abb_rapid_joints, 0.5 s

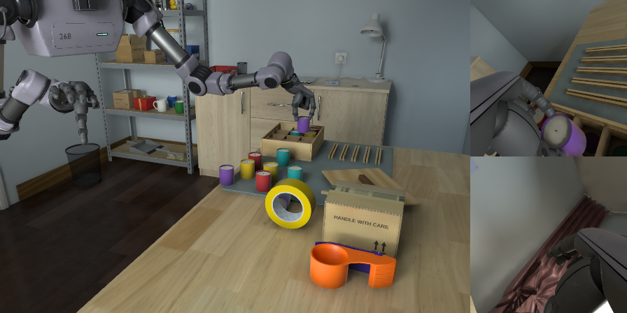R joints -17 9 140 146 36 -149, 475 -245 296, 80 -29 -53, 53 -7 84, 96, tips 15 -12 123, 26 105 124, 5 106 125, -16 106 122, -40 102 103. L joints 22 28 78 -7 -85 63, 525 575 145, 0 0 -100, -33 -95 0, 25, tips 14 -19 124, 23 -73 126, 5 -44 63, -12 -42 56, -28 -39 51. Torso joints 459. Base. Camera 1226 -632 496, -61 71 -35, 76 65 -2
T_ROB_R: MoveAbsJ [-17.1,9.2,140.4,146.0,36.0,-149.1], vmax, fine, tool0;
T_ROB_R: g_MoveTo 96.0;
T_ROB_R: Set_thumb [15.0,-12.0,123.1];
T_ROB_R: Set_index [25.9,105.4,124.4];
T_ROB_R: Set_middle [5.0,106.3,125.3];
T_ROB_R: Set_ring [-16.1,106.2,121.7];
T_ROB_R: Set_little [-39.7,102.0,103.2];
T_ROB_L: MoveAbsJ [22.4,28.2,77.5,-6.6,-84.6,63.3], vmax, fine, tool0;
T_ROB_L: g_MoveTo 24.5;
T_ROB_L: Set_thumb [13.7,-18.8,124.1];
T_ROB_L: Set_index [22.8,-72.6,125.5];
T_ROB_L: Set_middle [5.0,-44.2,63.0];
T_ROB_L: Set_ring [-11.7,-42.2,56.1];
T_ROB_L: Set_little [-27.6,-39.4,51.2];
Set_torso [459.3];
Set_base [0.0,0.0,0.0];

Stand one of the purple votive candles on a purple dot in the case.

T_ROB_R: MoveAbsJ [-17.0,9.1,140.3,145.9,36.0,-149.1], vmax, fine, tool0;
T_ROB_L: MoveAbsJ [9.6,44.7,80.9,10.4,-77.5,67.6], vmax, fine, tool0;
T_ROB_L: g_MoveTo 9.7;
T_ROB_L: Set_thumb [17.1,-37.8,120.1];
T_ROB_L: Set_index [20.8,-53.7,120.5];
T_ROB_L: Set_middle [5.0,-44.6,62.7];
T_ROB_L: Set_ring [-11.6,-42.7,55.7];
T_ROB_L: Set_little [-27.4,-39.8,50.9];
